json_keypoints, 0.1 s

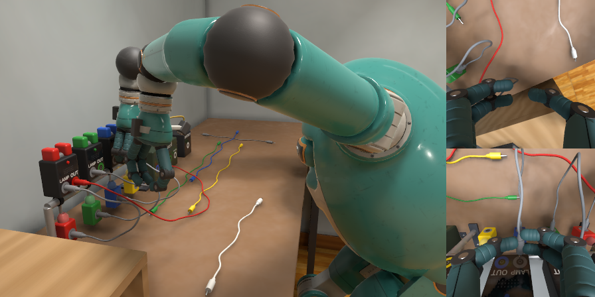R 580 76 140, 9 0 -100, 10 100 1, 3, tips 0 -12 129, 12 7 130, -12 9 131. L 479 251 152, 11 11 -99, -76 66 -2, 20, tips 0 19 130, 12 -18 131, -12 -18 130. Base. Camera 264 846 414, 11 -95 -29, -99 -12 0
{"right": {"points": [568.6, 76.8, 259.1, 578.9, 65.1, 139.5, 581.1, 87.8, 139.7], "thumb": [0.0, -11.6, 129.1], "index": [11.5, 7.4, 129.9], "middle": [-11.5, 9.2, 130.9]}, "left": {"points": [465.3, 237.9, 270.2, 463.9, 263.8, 151.4, 493.9, 237.7, 152.0], "thumb": [0.0, 18.9, 129.5], "index": [11.5, -18.1, 130.7], "middle": [-11.5, -17.8, 130.3]}, "base": [0.0, 0.0, 0.000]}

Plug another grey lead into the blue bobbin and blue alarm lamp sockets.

{"right": {"points": [574.8, 75.6, 258.1, 585.2, 65.2, 138.5, 587.2, 85.1, 138.7], "thumb": [0.0, 3.6, 118.9], "index": [11.5, -4.5, 122.8], "middle": [-11.5, -5.2, 122.3]}, "left": {"points": [465.3, 238.2, 270.3, 463.9, 263.8, 151.4, 494.0, 237.6, 152.1], "thumb": [0.0, 19.1, 129.4], "index": [11.5, -17.8, 130.6], "middle": [-11.5, -17.6, 130.2]}}
